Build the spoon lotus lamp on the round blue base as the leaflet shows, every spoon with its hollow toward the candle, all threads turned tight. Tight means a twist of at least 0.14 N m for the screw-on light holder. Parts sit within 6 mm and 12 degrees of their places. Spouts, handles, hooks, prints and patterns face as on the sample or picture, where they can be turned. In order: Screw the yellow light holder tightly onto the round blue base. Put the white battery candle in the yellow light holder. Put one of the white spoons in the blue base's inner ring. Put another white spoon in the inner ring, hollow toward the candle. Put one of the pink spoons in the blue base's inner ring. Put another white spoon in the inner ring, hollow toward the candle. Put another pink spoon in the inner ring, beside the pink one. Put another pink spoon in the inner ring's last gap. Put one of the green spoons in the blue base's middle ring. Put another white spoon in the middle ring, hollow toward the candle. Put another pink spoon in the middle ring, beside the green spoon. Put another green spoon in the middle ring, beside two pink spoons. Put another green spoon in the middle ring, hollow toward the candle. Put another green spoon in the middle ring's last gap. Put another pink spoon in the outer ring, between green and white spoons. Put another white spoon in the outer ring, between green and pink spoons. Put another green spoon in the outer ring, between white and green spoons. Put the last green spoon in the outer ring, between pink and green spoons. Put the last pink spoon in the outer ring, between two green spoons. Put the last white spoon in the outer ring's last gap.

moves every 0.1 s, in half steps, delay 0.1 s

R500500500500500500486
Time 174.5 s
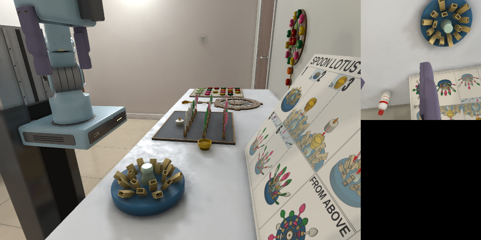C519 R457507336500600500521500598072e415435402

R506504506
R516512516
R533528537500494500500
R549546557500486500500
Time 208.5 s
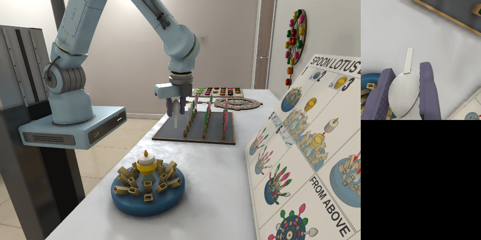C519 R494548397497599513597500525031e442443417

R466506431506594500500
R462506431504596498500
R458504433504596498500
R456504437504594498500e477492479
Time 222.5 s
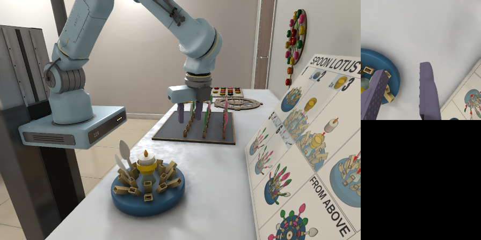C519 R509547386494599513590499544040e451452410

R568504586496414496500
R570502588496418494500
R570500586496428494500
R566502580498450496500
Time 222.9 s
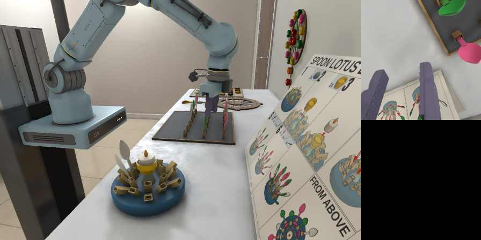C519 R523548405492600505544500590040e459457418

R554506563500474498500e533534523
R537514543
R517518520
R506512506500500500500
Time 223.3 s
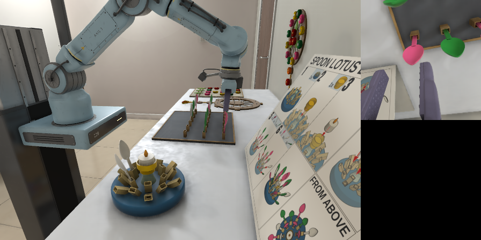C519 R535549419493600502521500598040e466463424

hold
hold
hold
R500512500
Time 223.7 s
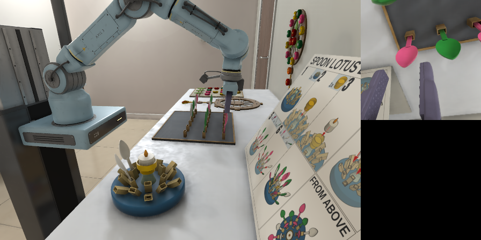C519 R536551420493600502520500598040e467465424

R498526500500502500500
R494550500
R494566500
R496560500
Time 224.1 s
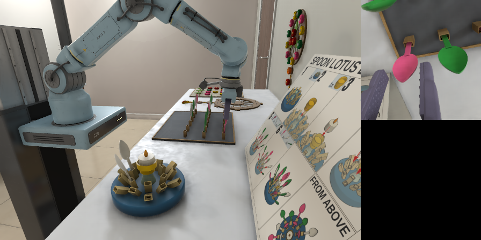C519 R535559420493600502521500598040e468467424

R496536498500500500490
R496514496
R498504494
hold
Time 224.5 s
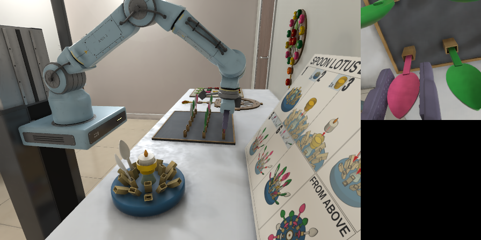C519 R535566419492600502521500598031e470471423

hold
hold
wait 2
R502484500
R502466498
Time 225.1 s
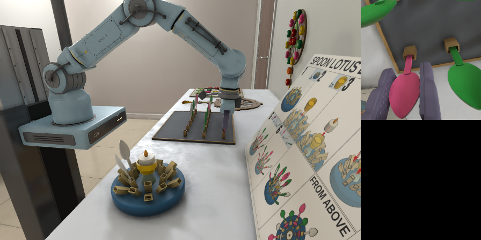C519 R535566419493600502521500598030e470471422

R496448494
R486442484500496500500
R461450463500480502500
R435466446500460504500
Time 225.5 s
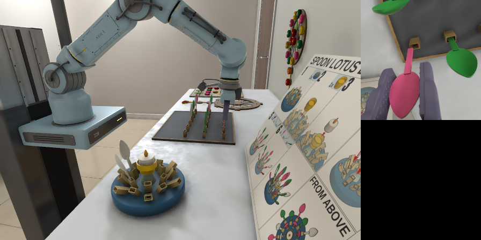C519 R533556417493600502520500598030e466465422

R422482436500436506500
R414490432500416506500
R412496430498408508500
R412498430496408508500
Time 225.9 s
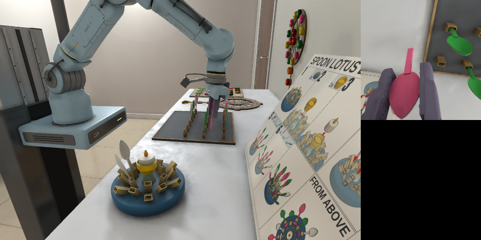C519 R518551404489599497476500597030e456456414

R414502432496410506500
R414502430494410506500e437466460
R414500428494410506500e433468462
R416502428494412504500
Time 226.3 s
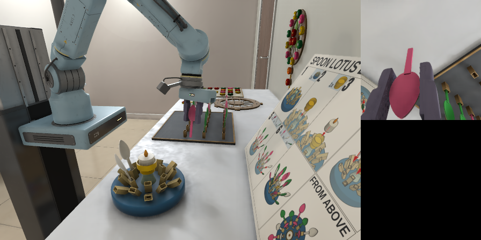C519 R498551389490598486420500560030e443448406

R414502424492414502500
R416500424492422500500
R424500430496442500500
R437502440498468500500
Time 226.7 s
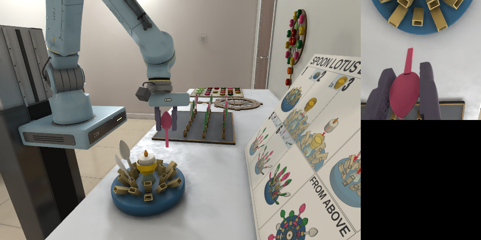C519 R480551372500597477400500500030e427441400

R459508459498486500500
R477512475
R492510490
R498504496
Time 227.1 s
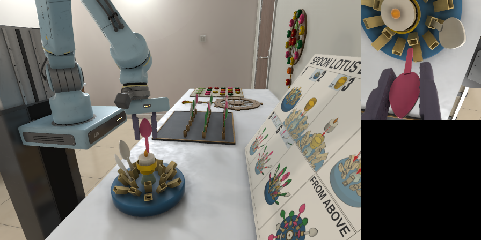C519 R470553363504597476401500485030e420441396

hold
hold
hold
R500504500
R502508498
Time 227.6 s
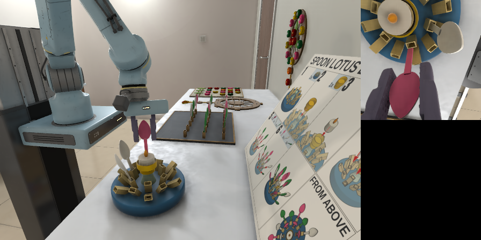C519 R470553363504597476401500485030e420441395

R502516494
R502524492
R500528494
R500526494
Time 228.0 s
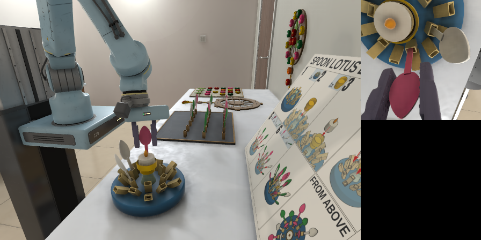C519 R470557361504597476401500485030e422443393

R500518496
R500512496
hold
hold
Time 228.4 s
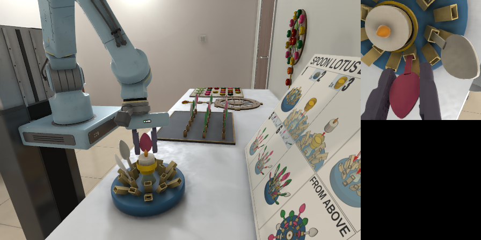C519 R470561360504597476401500485030e425445392

hold
R500500500500498500510
hold
hold
hold
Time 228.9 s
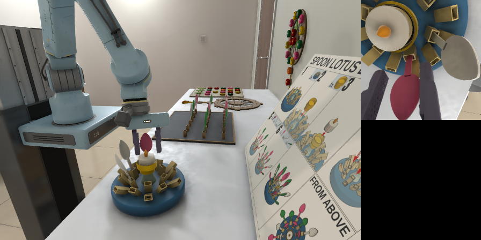C519 R470561360504597476401500484040e425445392

R498492502
R494476506
R493464528500504500500
R498458560502512500500
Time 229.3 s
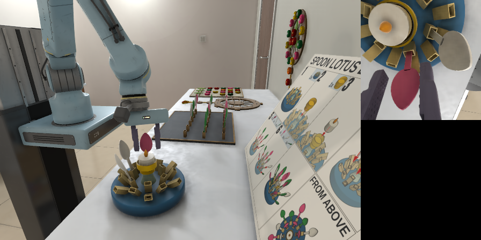C519 R469557362504597476401500485040e423444393

R508462590502528500500
R513472612504552502500
R523484621506570500500
R533490617508578498500
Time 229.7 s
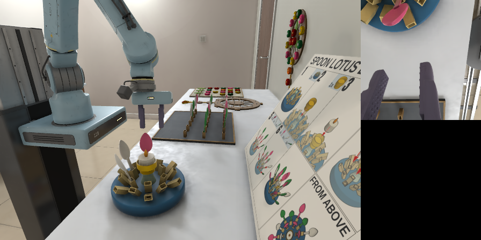C519 R471551382497598478401500513040e424437405

R541494617508582498500e539504541
R549496613506582498500e543508535
R557498611506584496500
R561498608506584494500
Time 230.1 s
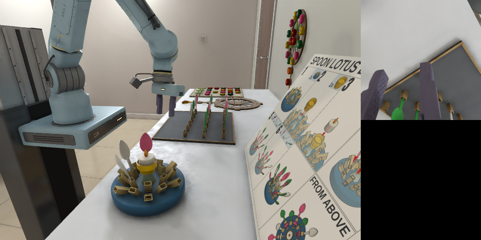C519 R481549407489599487427500568040e432437415

R563498604504582494500
R565498602502582494500
R567498606502582494500
R565496608502580492500
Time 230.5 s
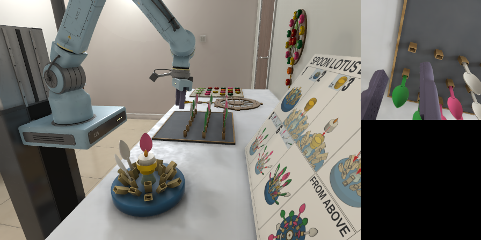C519 R495549430489599497480501598040e442440425

R558498599500562494500
R546500591500540496500
R530510569500520498500
R515516538
